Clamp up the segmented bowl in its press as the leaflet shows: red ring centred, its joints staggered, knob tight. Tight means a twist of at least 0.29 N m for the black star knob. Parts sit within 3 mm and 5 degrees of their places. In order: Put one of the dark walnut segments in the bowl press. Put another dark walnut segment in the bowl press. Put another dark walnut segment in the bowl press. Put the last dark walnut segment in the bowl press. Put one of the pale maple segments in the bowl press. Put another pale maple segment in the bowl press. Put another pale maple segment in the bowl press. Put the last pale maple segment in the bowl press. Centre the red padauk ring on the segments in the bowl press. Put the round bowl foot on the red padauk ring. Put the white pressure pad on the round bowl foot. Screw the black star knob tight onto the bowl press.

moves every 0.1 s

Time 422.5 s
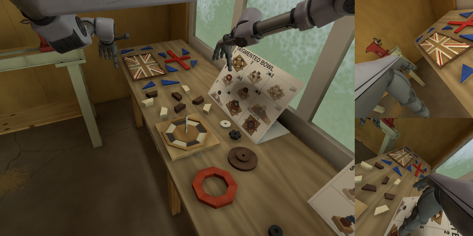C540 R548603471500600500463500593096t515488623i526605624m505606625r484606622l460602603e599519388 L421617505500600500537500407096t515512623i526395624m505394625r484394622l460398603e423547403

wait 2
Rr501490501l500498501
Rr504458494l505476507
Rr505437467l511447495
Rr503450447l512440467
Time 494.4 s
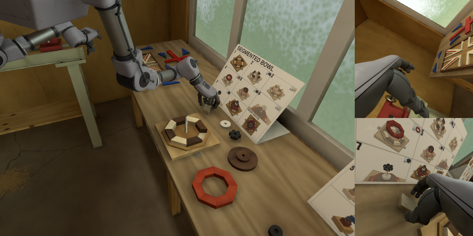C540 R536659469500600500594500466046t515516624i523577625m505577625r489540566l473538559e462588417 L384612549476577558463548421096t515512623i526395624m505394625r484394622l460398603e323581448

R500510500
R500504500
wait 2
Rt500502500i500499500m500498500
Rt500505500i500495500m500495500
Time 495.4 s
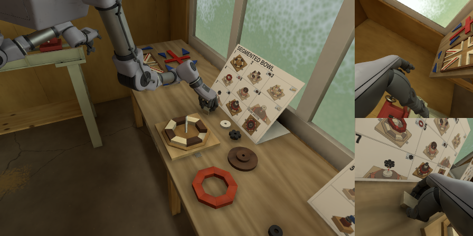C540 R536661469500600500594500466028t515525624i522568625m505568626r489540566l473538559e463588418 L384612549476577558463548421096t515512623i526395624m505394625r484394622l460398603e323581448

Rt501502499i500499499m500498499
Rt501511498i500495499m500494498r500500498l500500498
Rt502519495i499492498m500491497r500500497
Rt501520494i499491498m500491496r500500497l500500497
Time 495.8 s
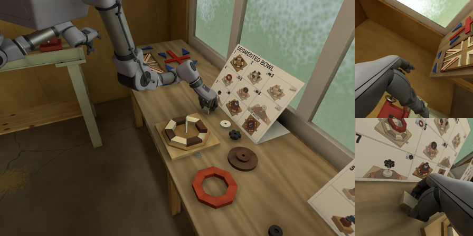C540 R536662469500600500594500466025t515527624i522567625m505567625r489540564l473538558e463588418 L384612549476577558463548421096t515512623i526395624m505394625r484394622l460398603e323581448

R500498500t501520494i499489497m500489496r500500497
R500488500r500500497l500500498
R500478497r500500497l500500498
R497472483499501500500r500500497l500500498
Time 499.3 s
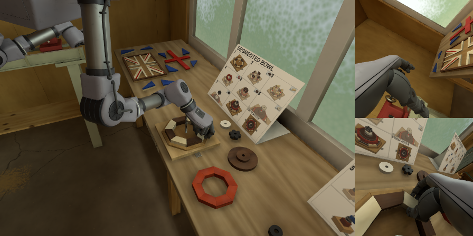C540 R524657418500600500592500462025t515525624i522566625m505565625r488543556l472540551e449585368 L384612549476577558463548421096t515512623i526395624m505394625r484394622l460398603e323581448

R501499500t500499500i500501500m500501500
R501498500
Rt500501500i500501500m500501500
R500497499t501500500i500502500m500502500
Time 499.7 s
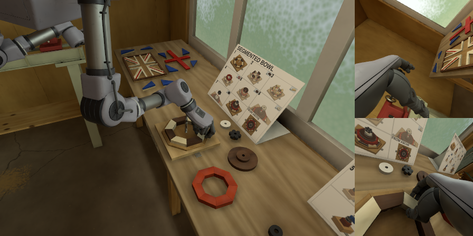C540 R525657418500600500592500462029t515523624i522567625m505567625r488543556l472540551e450585368 L384612549476577558463548421096t515512623i526395624m505394625r484394622l460398603e323581448

R500487497500501500500t500496500i500505500m500505500
R501478491500503500500t500491500i501509500m500509500r500498505l500499504
R505480472500510500500t500491500i501510500m500510500r500497506l500498506
R507488452500517500500r500498507l500499506
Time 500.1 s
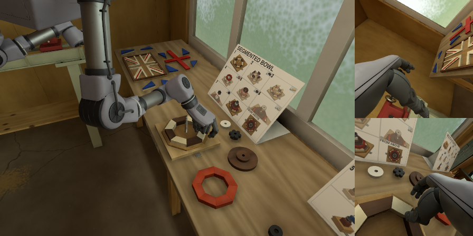C540 R526649410500600500588500452047t515515624i523577625m505577625r489540561l473538555e451582362 L384612549476577558463548421096t515512623i526395624m505394625r484394622l460398603e323581448

R509494438500521500500t500498500m500504500r500499505l500499505
R509497436500521500500r500500504
R510499435499522500500
R510499436499522500500
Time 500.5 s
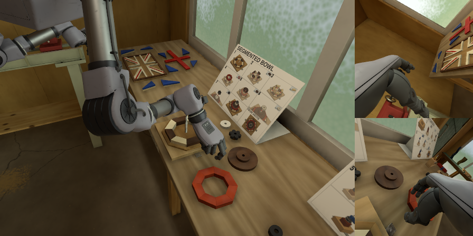C540 R530648383500600500569500428050t515514624i523579625m505579625r489540566l473537559e463570343 L384612549476578558463548421096t515512623i526395624m505394625r484394622l460398603e323581448

R510499436500523501500
R510499435500523501500
R510499437499521500500
R508499442499520500500
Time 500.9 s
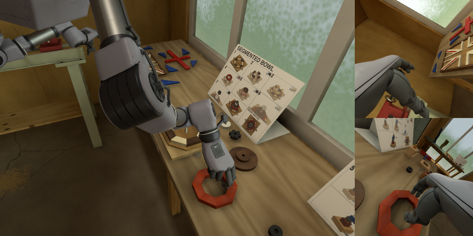C540 R533648356500600500543500410050t515514624i523579625m505579625r489540566l473537559e479551330 L384612549476578558463548421096t515512623i526395624m505394625r484394622l460398603e323581448

R506499456500515500500
R505498470500511500500
R502499485
hold
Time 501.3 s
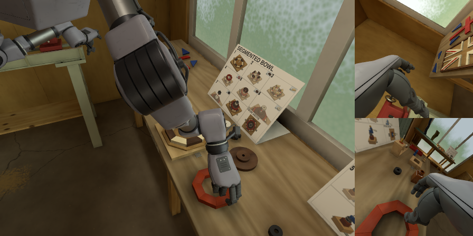C540 R535648345500600500530500405050t515514624i523579625m505579625r489540566l473537559e488540328 L384612549476578558463548421096t515512623i526395624m505394625r484394622l460398603e323581448

hold
hold
R500510500
R500521500
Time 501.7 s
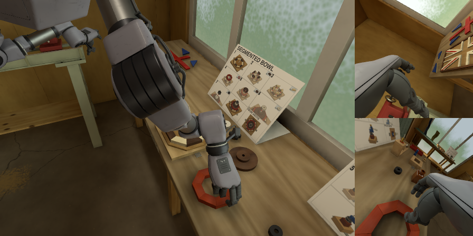C540 R535650345500600500530500405050t515514624i523579625m505579625r489540566l473537559e486543328 L385612549476578558463548421096t515512623i526395624m505394625r484394622l460398603e323581448

R499527500
R499527500
R500524500499500500500
R499520501
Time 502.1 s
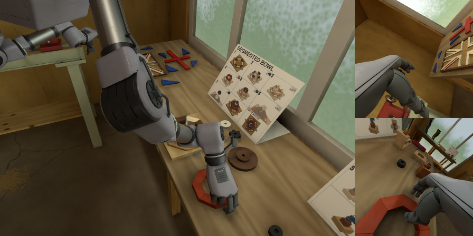C540 R535661345499600500530500405050t515514624i523579625m505579625r489540566l473537559e478556334 L384612549476577558463548421096t515512623i526395624m505394625r484394622l460398603e323581448

R500511501
R500504500
hold
hold
Rt500502500i500499500m500499500
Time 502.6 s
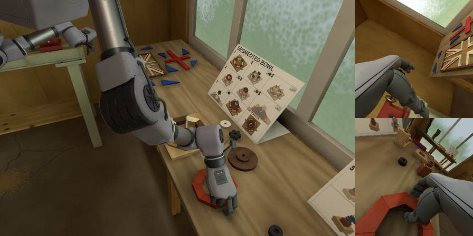C540 R535663345500600499530499405050t515514624i523579625m505579625r489540566l473537559e476560336 L384612549476577558463548421096t515512623i526395624m505394625r484394622l460398603e323581448

Rt500506500i500495500m500495500
Rt500509500i499492500m500492500
Rt500511500i499490500m500490500
Rt500510500i499489500m500489500
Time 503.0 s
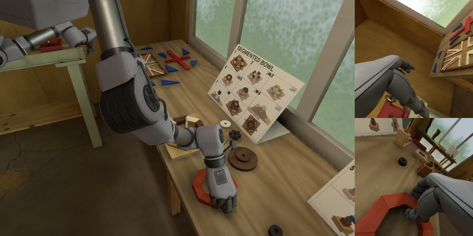C540 R535663345500600499530499405031t515524624i522569625m505570625r489540566l473537559e476560336 L384612549476577558463548421096t515512623i526395624m505394625r484394622l460398603e323581448

Rt500504500i500496500m500496500
Rt501506498i500499499m500498499r500500499l500500499
Rt502520493i499493497m500493496r500500497l500500498
Rt504532487i499485495m500486494l500500497
Rt503531487i499484495m500485493r500500497
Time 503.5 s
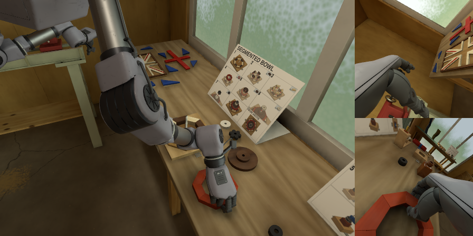C540 R535663345500600499530499405024t515529623i522567625m505567624r489540563l473537557e476560336 L384612549476577558463548421096t515512623i526395624m505394625r484394622l460398603e323581448

R501497500t504532487i498481494m500482493r500500497l500500498
R500486500l500500498
R500473503r500500497l500500498
R497464515501497500500t504534486i499483495m500484494l500501498
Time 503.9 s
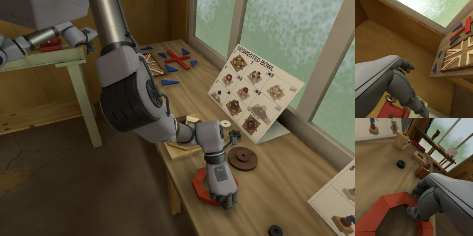C540 R535657345500600499530499405023t515528624i522566624m505566624r489540560l473537555e479554332 L384612549476577558463548421096t515512623i526395624m505394625r484394622l460398603e323581448

R493459531501494500500t504533486m500485494r500501497l500501498
R489459544501492501500
R487462552500490501500t504531487i499484495m500485494r500501498l500501498
R486465557500489501500
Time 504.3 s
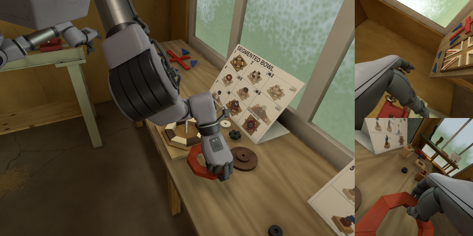C540 R531640362500600500541499409023t514528624i522566625m505566624r488541557l473539552e485545329 L384612549476577558463548421096t515512623i526395624m505394625r484394622l460398603e323581448

R485469560501489501500t504530488i499485495m500486494r500501499l500501499
R486476562501488500500r500502499l500501499
R485482564500488500500t504529489m500487495
R483490568500487500500
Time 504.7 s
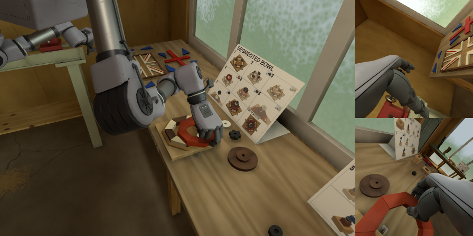C540 R525629387500600500556500417023t515528624i522566625m505566624r488543556l472540551e470565339 L384612549476577558463548421096t515512623i526395624m505394625r484394622l460398603e323581448

R484497566501487500500
R486507558500489500500
R489516547500491500500
R494528527
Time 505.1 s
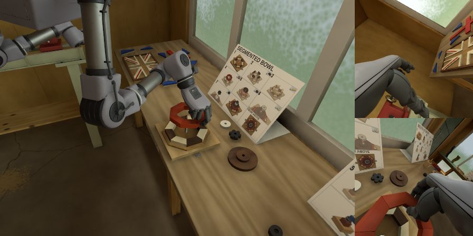C540 R519631409500600499567500426023t515528624i522566625m505566624r488543556l472540551e449584367 L384612549476577559463548421096t515512623i526395624m505394625r484394622l460398603e323581448

R498536510501498500500
R500535501
R500528499
R500516500
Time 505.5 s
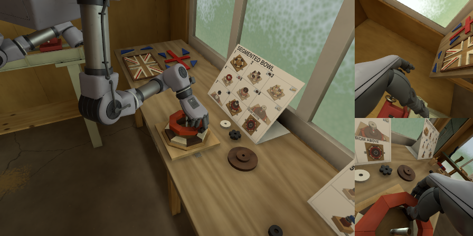C540 R519645414500600499570500428023t515528624i522566625m505566624r488543556l472540551e447586372 L384612549476577558463548421096t515512623i526395624m505394625r484394622l460398603e323581448

hold
R500499500
hold
hold
hold
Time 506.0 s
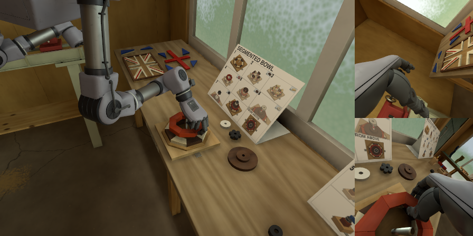C540 R518647414500600500570500428023t515528624i522566625m505566624r488543556l472540551e447586372 L384612549476577558463548421096t515512623i526395624m505394625r484394622l460398603e323581448

R500505500
R499510500
R499510500
R500508501
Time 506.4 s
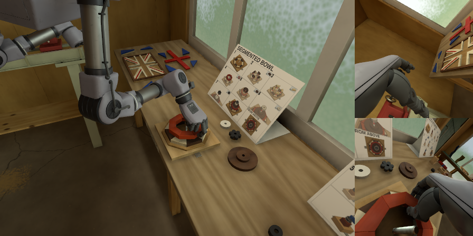C540 R518650414500600500570500428023t515528624i522566625m505566624r488543556l472540551e447586373 L384612549476577558463548421096t515512623i526395624m505394625r484394622l460398603e323581448

R500507501
R500505500
R500503500
hold
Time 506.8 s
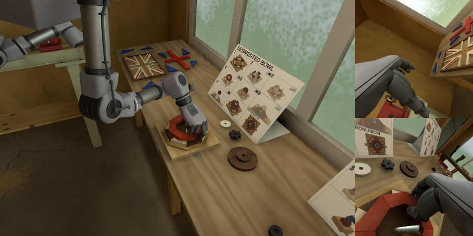C540 R518652414500600500570500428023t515528624i522566625m505566625r488543556l472540551e447586373 L384612549476577558463548421096t515512623i526395624m505394625r484394622l460398603e323581448

R500500500
hold
Rt502522493i499489497m500490496
Rt501507498i500496499m500497499
R500499500t500499500i500501500m500501500
hold
R500498500i500501500m500501500
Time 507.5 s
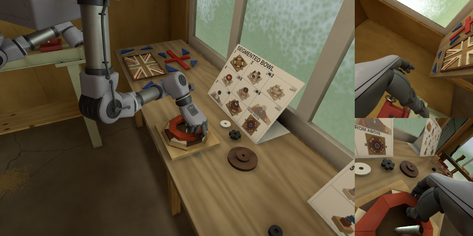C540 R518652414500600500570500428027t515526624i522568625m505568625r488543556l472540551e447586373 L384612549476577558463548421096t515512623i526395624m505394625r484394622l460398603e323581448

Rt500500499
R500497500t500498500i500503500m500503500
R500488500t500492500i501507500m500506500r500499503l500499502
R500477500m500506500r500497506l501498505
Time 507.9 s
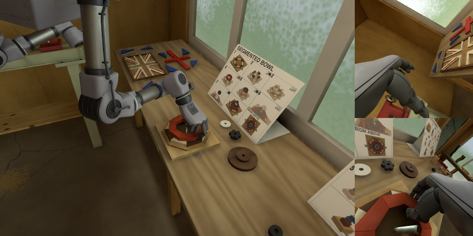C540 R518650414500600500570500428033t515523624i523571625m505571625r488543556l472540551e446586373 L384612549476577558463548421096t515512623i526395624m505394625r484394622l460398603e323581448

R500466500t500496500i500503500m500503500r500497507l501498506
R500461499r500498506l500499505
R500465500r500500504l500500504
R500475500r500500503
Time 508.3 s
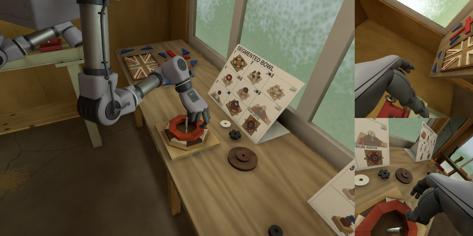C540 R518635414500600500570500428041t515519624i523574625m505574625r489540564l473538558e447585370 L384612549476578558463548421096t515512623i526395624m505394625r484394622l460398603e323581448

R500487501
hold
hold
hold
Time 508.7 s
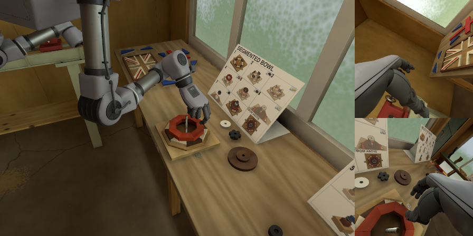C540 R518632414500600500570500428040t515519624i523574625m505574625r489540566l473538559e447585370 L384612549476577558463548421096t515512623i526395624m505394625r484394622l460398603e323581448

R511503494500495500500t500496500i500504500m500505500
R524507487500490500500t500492500i501508500m500508500
R540511478500484499500t500490500i501511500m500511500
R549514474500480500500t500489500i501511500m500511500
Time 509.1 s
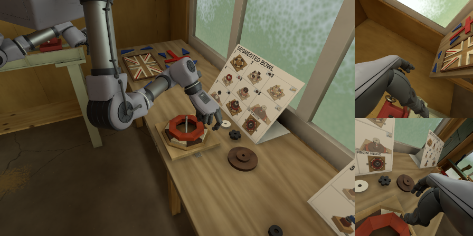C540 R530636408500600500581500441058t515511624i524584625m505584625r489540566l473538559e457581360 L384612549476578558463548421096t515512623i526395624m505394625r484394622l460398603e323581448

R555516470500477500500i501508500
R556516470501476500500
R554516471501477500500
R550514473500479499500
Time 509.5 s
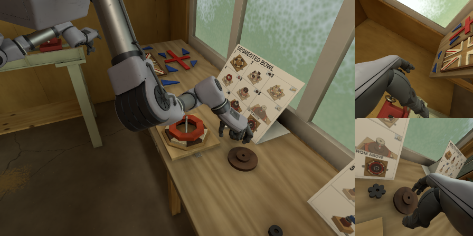C540 R553643395499600500596500471070t515505624i524590625m505589625r489540566l473538559e481564343 L384612549476578558463548421096t515512623i526395624m505394625r484394622l460398603e323581448

R539511479500483499500
R526508485501488500500
R513504492
R505501497500498499500
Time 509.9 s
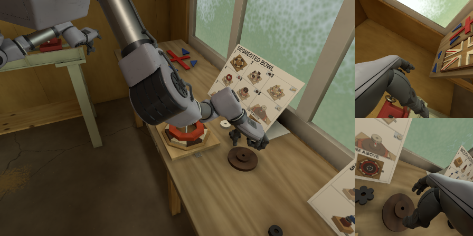C540 R563645390499600500599501485070t515505624i524590625m505589625r489540566l473538559e490557340 L384612549476578558463548421096t515512623i526395624m505394625r484394622l460398603e323581448

hold
hold
hold
hold
R500510500
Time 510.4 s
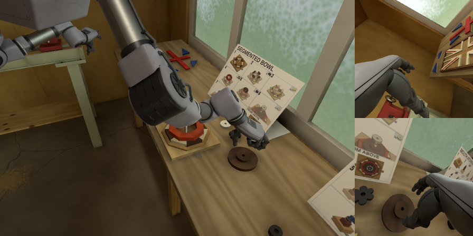C540 R563645390500600500599500486070t515505624i524590625m505589625r489540566l473538559e489557340 L384612549476577558463548421096t515512623i526395624m505394625r484394622l460398603e323581448

R500520500
R499525501
R499526501
R500523500
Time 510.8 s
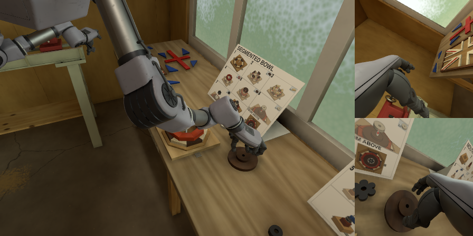C540 R563655390500600500599500486070t515505624i524590625m505589625r489540566l473538559e484566346 L384612549476577558463548421096t515512623i526395624m505394625r484394622l460398603e323581448

R500519500
R500510500
R499504500
R500500500
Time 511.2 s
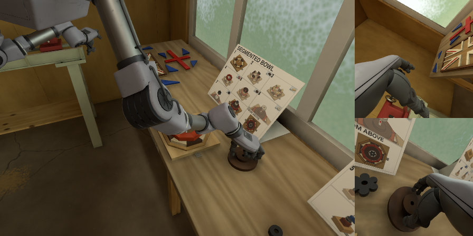C540 R562660390500600500599500486070t515505624i524590625m505589625r489540566l473538559e482570350 L384612549476577558463548421096t515512623i526395624m505394625r484394622l460398603e323581448

hold
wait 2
Rt500506500i500496500m500496500
Rt500510500i499492500m500493500
Rt500512500i499490500m500490500
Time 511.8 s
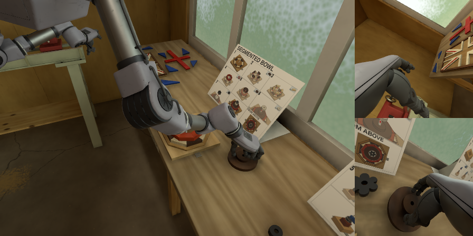C540 R562660390500600500599500486058t515512624i524584625m505584625r489540566l473538559e482570350 L384612549476577558463548421096t515512623i526395624m505394625r484394622l460398603e323581448

Rt500512500i499489500m500490500
Rt500506501i499489500m500489500
Rt501498500i499493500
Rt501509499i500497500m500497499r500500499l500500499
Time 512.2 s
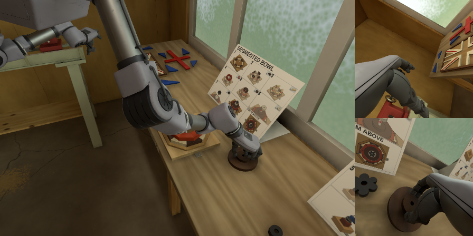C540 R563660390500600500599500486047t515513624i523575626m505575626r489540566l473538559e482570350 L384612549476577558463548421096t515512623i526395624m505394625r484394622l460398603e323581448

R500500500t502523496i500494499m500495498r500500497l500500497
Rt503532493i499491498m500492497
Rt502528493i499488497m500489496r500500497l500500498
R500493500t503529493i499483497m500485496r500500497l500500498
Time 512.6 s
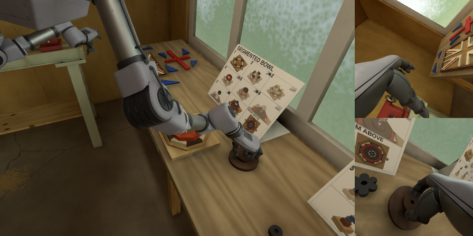C540 R563660390500600500599500485044t514519624i523578625m505577625r489540562l473538556e482570350 L384612549476577558463548421096t515512623i526395624m505394625r484394622l460398603e323581448

R499480500m500484496l500500498
R493468504t503528492r500500497l500500498
R482460512t503529492l500501498
R469459520r500501497l500501498
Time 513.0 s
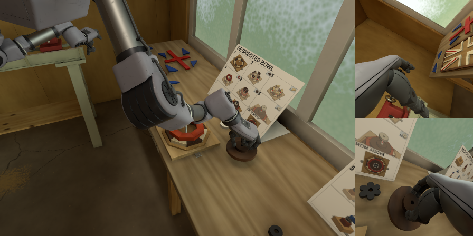C540 R557646394501600500599499486044t514518624i523577626m505576625r489540559l473538553e485562342 L384612549476578558463548421096t515512623i526395624m505394625r484394622l460398603e323581448

R459460526
R453465529r500501498l500501498
R450468532
R447474534
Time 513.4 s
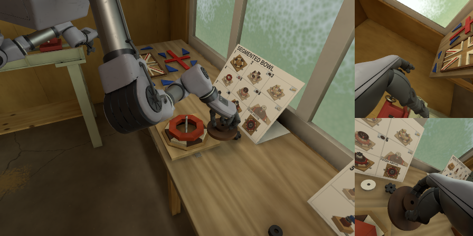C540 R538631406501600500599499486043t514518624i523577626m505576625r488541557l472540551e477562338 L384612549476577558463548421096t515512623i526395624m505394625r484394622l460398603e323581448

R445481536m500486496r500501499l500501499
R445489536
R446495535
R455500530
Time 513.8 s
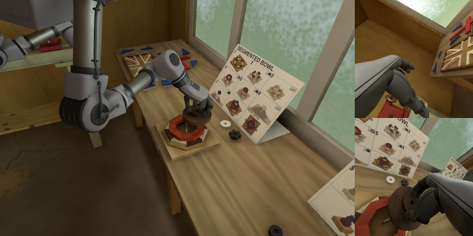C540 R515627420501600500599499485044t514518624i523577626m505576625r488542556l472540551e443579357 L384612549476577559463548421096t515512623i526395624m505394625r484394622l460398603e323581448

R468503521
R482504512
R493502505501500501500
hold
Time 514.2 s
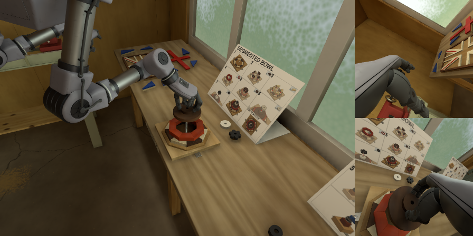C540 R508628425500600500599500485043t514518624i523577626m505576625r488542556l472540551e427580369 L384612549476577558463548421096t515512623i526395624m505394625r484394622l460398603e323581448

hold
hold
R499501500
R499503500
R499505499
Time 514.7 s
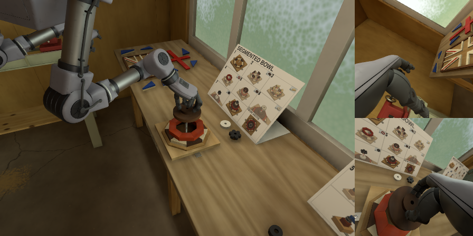C540 R508628425500600500599500485043t514518624i523577626m505576625r488542556l472540551e428580369 L384612549476577558463548421096t515512623i526395624m505394625r484394622l460398603e323581448

R500506499
R500506500
R500505500
R500505500
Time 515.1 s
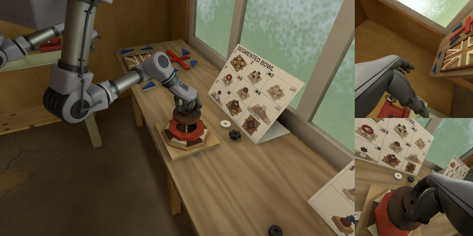C540 R508631425500600500599500485043t514518624i523577626m505576625r488542556l472540551e428580368 L384612549476577558463548421096t515512623i526395624m505394625r484394622l460398603e323581448

R500505500
R500504500
R500499500
hold
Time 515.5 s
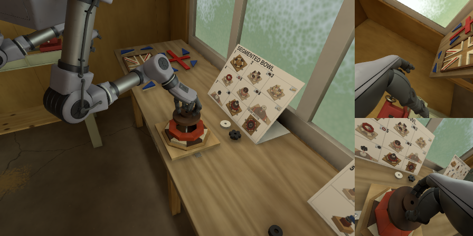C540 R508632425500600500599500485044t514518624i523577626m505576625r488542556l472540551e428580368 L384612549476577558463548421096t515512623i526395624m505394625r484394622l460398603e323581448

hold
hold
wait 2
R500496500
R500494500499500499500
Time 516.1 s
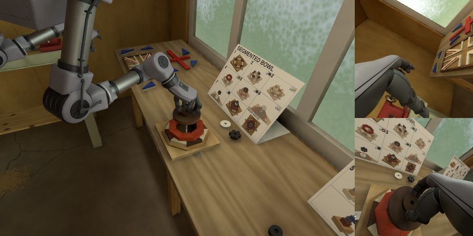C540 R508630425500600500599500486044t514518624i523577626m505576625r488542556l472540551e428580368 L384612549476577558463548421096t515512623i526395624m505394625r484394622l460398603e323581448

R500495500
hold
hold
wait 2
R500502501
